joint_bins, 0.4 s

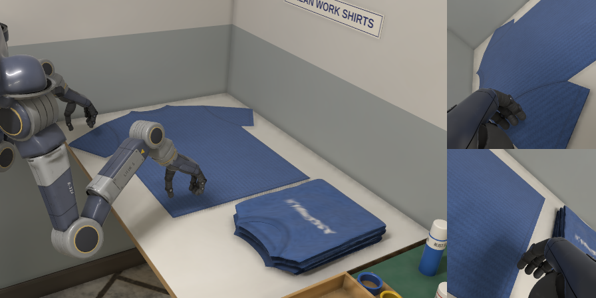R joints 54 25 -69 111 11 -84 23, 478 -185 871, 0 0 -100, 100 0 0, 52, tips 15 13 125, 21 80 125, 4 80 125, -12 81 122, -27 83 109. L joints 71 -3 -34 125 20 -92 -31, 364 319 872, 0 0 -100, -100 0 0, 51, tips 15 -14 124, 21 -80 125, 4 -80 125, -12 -81 122, -28 -83 109. Torso joints 578. Base. Camera -146 -1288 1692, 50 73 -47, 84 -53 7

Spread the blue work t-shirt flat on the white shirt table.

135 118 122 122 121 140 122 137 128 128 128 128 128 128 128 128 128 128 128 128 128 128 128 128 117 132 120 126 142 116 137 128 128 128 128 128 128 128 128 128 128 128 128 128 128 128 128 128 128 128
